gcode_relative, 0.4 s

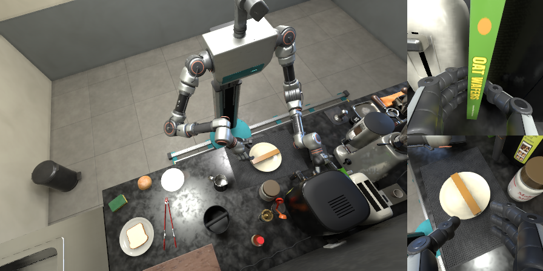R 534 -141 1086, 25 56 -79, 91 -41 0, 47, tips 0 -33 145, 23 32 147, 0 32 146, -23 32 146. L 813 228 985, 95 -4 -30, -3 -100 1, 16, tips 0 18 145, 23 -17 146, 0 -16 146, -23 -17 146. Base. Camera 903 -435 2172, -46 8 -88, 34 94 -9

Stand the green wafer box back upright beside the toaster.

T2 G91 G1 X0.3 Y-0.1 Z-3.4 A0.0 B0.0 C0.0 S20.0
T2 M100 (thumb) 0.0 5.2 1.2
T2 M100 (index) 0.0 -3.6 0.9
T2 M100 (middle) 0.0 -4.6 0.9
T2 M100 (ring) 0.0 -2.5 0.3
